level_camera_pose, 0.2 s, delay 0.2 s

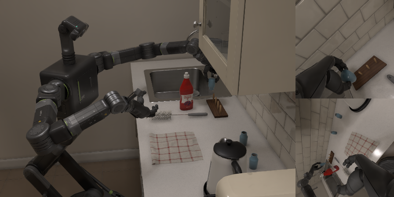R -23 696 1380, 34 0 94, 54 82 -19, 64, tips 15 7 124, 24 86 126, 6 86 125, -10 40 66, -21 39 60. L 328 805 1823, -1 100 0, -100 -1 5, 30, tips 15 -23 124, 24 -69 125, 6 -67 125, -10 -43 56, -22 -42 51. Base. Camera 1875, -2 45 90, 100 4 0
R494674595534500594554582481064t500500500i500500500m500500500r500500500l500500500 L582701706499600500400499505030t500500500i500500500m500500500r500500500l500500500 B500500500

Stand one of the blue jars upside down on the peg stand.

Ri500500499 L586706711500600499400500505016t502483496i498511497m500507498r500501500l501500500
